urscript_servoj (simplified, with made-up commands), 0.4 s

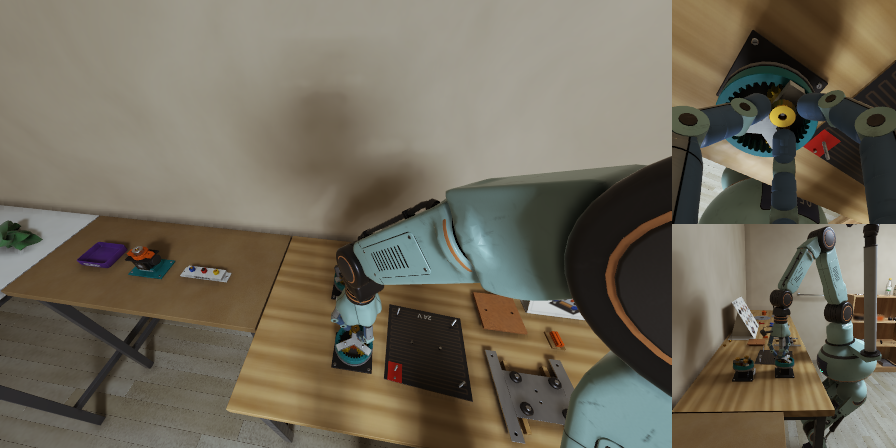R joints -26 9 125 -8 37 125, 319 162 96, 0 0 -100, -6 -100 0, 23, tips 0 -19 147, 17 10 147, -17 10 147. Torso joints 215. Base. Camera 59 210 669, 74 0 -68, 0 -100 0
servoj([-0.4529, 0.1592, 2.1826, -0.1328, 0.6434, 2.1813])
rq_move(214)
set_thumb([0.000, -0.019, 0.147])
set_index([0.017, 0.010, 0.147])
set_middle([-0.017, 0.010, 0.147])
set_torso([0.215])
set_base([0.000, 0.000, 0.0000])

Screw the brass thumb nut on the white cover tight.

servoj([-0.4528, 0.1687, 2.1861, -0.1353, 0.6295, 1.8658])
rq_move(215)
